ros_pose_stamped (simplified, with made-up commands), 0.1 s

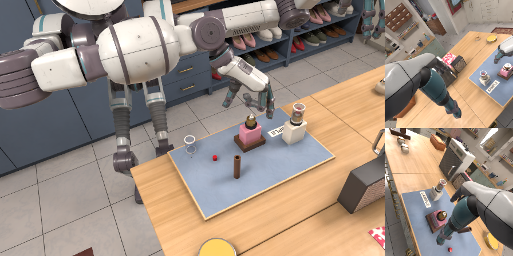R 519 409 1038, -1 0 -100, 56 83 0, 78, tips 22 -11 153, 22 120 155, 8 55 93. L 456 700 1233, 0 0 -100, -100 0 0, 119, tips 21 14 152, 30 -130 154, 6 -130 154. Camera 1145 214 1606, -71 3 -70, 13 99 -8
right_pose: {position: {x: 0.5191, y: 0.4093, z: 1.0376}, orientation: {x: -0.293, y: -0.956, z: 0.001, w: 0.004}}
right_gripper: {position: 0.0781}
right_thumb: {thumb_x: 0.0217, thumb_y: -0.0112, thumb_z: 0.1525}
right_index: {index_x: 0.0216, index_y: 0.1198, index_z: 0.1546}
right_middle: {middle_x: 0.0081, middle_y: 0.0548, middle_z: 0.0930}
left_pose: {position: {x: 0.4561, y: 0.6996, z: 1.2331}, orientation: {x: 0.707, y: -0.707, z: 0.000, w: 0.000}}
left_gripper: {position: 0.1190}
left_thumb: {thumb_x: 0.0214, thumb_y: 0.0135, thumb_z: 0.1519}
left_index: {index_x: 0.0300, index_y: -0.1296, index_z: 0.1536}
left_middle: {middle_x: 0.0058, middle_y: -0.1301, middle_z: 0.1545}

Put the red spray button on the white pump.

right_pose: {position: {x: 0.5271, y: 0.3906, z: 1.0396}, orientation: {x: -0.360, y: -0.933, z: -0.001, w: 0.002}}
right_gripper: {position: 0.0643}
right_thumb: {thumb_x: 0.0216, thumb_y: -0.0001, thumb_z: 0.1535}
right_index: {index_x: 0.0216, index_y: 0.1084, index_z: 0.1544}
right_middle: {middle_x: 0.0081, middle_y: 0.0547, middle_z: 0.0928}
left_pose: {position: {x: 0.4556, y: 0.6995, z: 1.2333}, orientation: {x: 0.707, y: -0.707, z: 0.000, w: 0.000}}
